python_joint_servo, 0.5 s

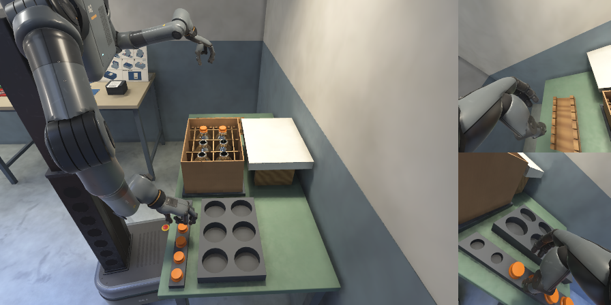R joints 22 61 -109 91 -40 -51 146, 281 -278 96, 0 1 -100, 99 -14 0, 57, tips 16 10 123, 27 83 125, 6 83 125, -13 40 67. L joints -11 50 0 129 23 -80 50, 478 400 453, 1 0 -100, -90 -43 -1, 44, tips 17 -16 124, 26 -77 124, 6 -77 125, -13 -40 66. Torso joints 913. Base. Camera 332 -850 832, 17 77 -61, 98 -21 1
right.servo_j([0.388, 1.063, -1.910, 1.591, -0.703, -0.884, 2.554])
right.gripper.move(0.057)
right.move_thumb(0.016, 0.010, 0.123)
right.move_index(0.027, 0.083, 0.125)
right.move_middle(0.006, 0.083, 0.125)
right.move_ring(-0.013, 0.040, 0.067)
left.servo_j([-0.198, 0.878, 0.006, 2.245, 0.398, -1.400, 0.880])
left.gripper.move(0.044)
left.move_thumb(0.017, -0.016, 0.124)
left.move_index(0.026, -0.077, 0.124)
left.move_middle(0.006, -0.077, 0.125)
left.move_ring(-0.013, -0.040, 0.066)
torso.move(0.913)
base.move(0.000, 0.000, 0.000)

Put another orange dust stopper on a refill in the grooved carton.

right.servo_j([0.381, 0.962, -1.919, 1.474, -0.675, -0.880, 2.574])
right.gripper.move(0.044)
right.move_thumb(0.016, 0.017, 0.123)
right.move_index(0.027, 0.077, 0.125)
right.move_middle(0.006, 0.077, 0.125)
right.move_ring(-0.013, 0.041, 0.067)
left.servo_j([-0.195, 0.880, 0.009, 2.246, 0.402, -1.404, 0.880])
left.gripper.move(0.045)
left.move_index(0.027, -0.077, 0.124)
left.move_middle(0.006, -0.078, 0.124)
torso.move(0.912)
